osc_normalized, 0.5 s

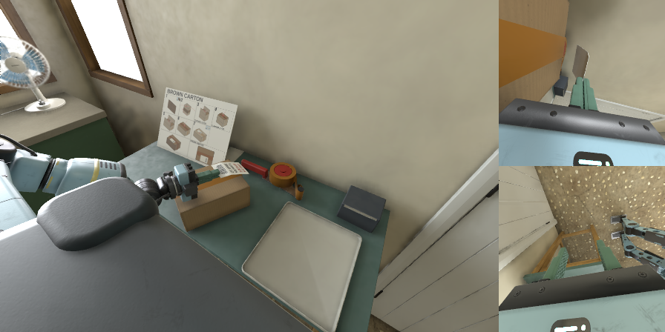R 421 -308 184, 1 0 -100, -100 -2 -1, 55. L 438 425 171, 92 -39 -10, 9 -4 100, 0. Base. Head 35 40. Camera 97 49 621, 62 44 -64, 58 -82 0

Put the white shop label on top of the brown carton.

[0.000, 0.000, 0.000, 0.000, 0.000, 0.000, 0.00, -0.195, 0.512, 0.004, -0.005, -0.007, -0.098, 1.00, 0.000, 0.000, 0.000, 0.000, 0.000]
